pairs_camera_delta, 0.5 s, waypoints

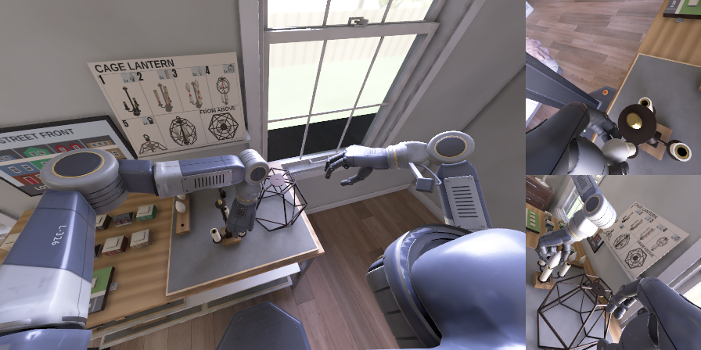R 222 9 524, -32 53 79, -86 -51 0, 36, tips 15 21 124, 23 72 125, 6 72 125, -10 40 66, -21 39 59. L -79 151 581, -3 36 93, 29 -89 35, 28, tips 16 -25 124, 23 -67 125, 6 -69 125, -10 -42 56, -22 -42 51. Base. Camera 706, 0 -68 -74

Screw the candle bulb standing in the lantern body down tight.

R: position x=+0 y=+0 z=+0 grip=-1 thumb thumb_x=+0 thumb_y=+0 thumb_z=+0 index index_x=+0 index_y=+0 index_z=+0 middle middle_x=+0 middle_y=+0 middle_z=+0 ring ring_x=+0 ring_y=+0 ring_z=+0 little little_x=+0 little_y=+0 little_z=-1 | L: position x=-2 y=-1 z=+0 rotation rx=+0.0 ry=+31.9 rz=+34.7 grip=-15 thumb thumb_x=+0 thumb_y=-13 thumb_z=-3 index index_x=-1 index_y=+6 index_z=-2 middle middle_x=+0 middle_y=+6 middle_z=-2 ring ring_x=-1 ring_y=-2 ring_z=-1 little little_x=+1 little_y=+1 little_z=+0
